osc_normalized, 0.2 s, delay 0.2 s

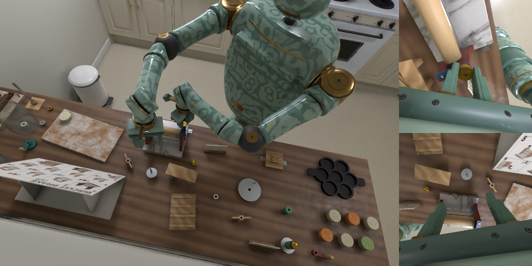R 583 -54 294, 9 5 -99, 87 -49 5, 72. L 383 -99 166, 0 -1 -100, -99 -12 0, 24. Base. Camera 709 300 1014, -36 -33 -87, -76 64 8

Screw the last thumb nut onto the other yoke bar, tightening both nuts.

[0.000, 0.000, 0.000, 0.000, 0.000, 0.000, -0.31, 0.002, -0.003, 0.000, -0.003, -0.008, -0.658, 0.74, 0.000, 0.000, 0.000]
